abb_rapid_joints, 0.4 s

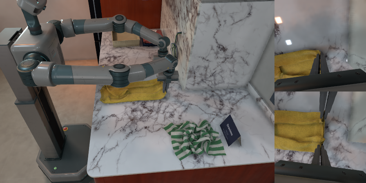R joints 89 9 -101 46 106 -76 -54, 789 -55 54, -1 17 -99, 100 -1 -1, 4. L joints 92 12 -108 50 112 -73 -55, 784 85 54, -2 -17 -99, 100 0 -2, 4. Torso joints 734. Base. Camera 551 -1078 959, 4 75 -66, 100 -6 -1
T_ROB_R: MoveAbsJ [89.5,8.8,-101.0,46.2,105.6,-76.3,-54.3], vmax, fine, tool0;
T_ROB_R: g_MoveTo 4.1;
T_ROB_L: MoveAbsJ [92.3,12.1,-108.0,50.2,111.7,-73.2,-55.5], vmax, fine, tool0;
T_ROB_L: g_MoveTo 3.9;
Set_torso [733.7];
Set_base [0.0,0.0,0.0];

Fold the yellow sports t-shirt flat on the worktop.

T_ROB_R: MoveAbsJ [98.3,21.0,-101.9,78.3,100.9,-71.7,-34.4], vmax, fine, tool0;
T_ROB_R: g_MoveTo 3.8;
T_ROB_L: MoveAbsJ [102.3,22.5,-109.1,79.6,105.9,-67.4,-37.0], vmax, fine, tool0;
T_ROB_L: g_MoveTo 0.0;
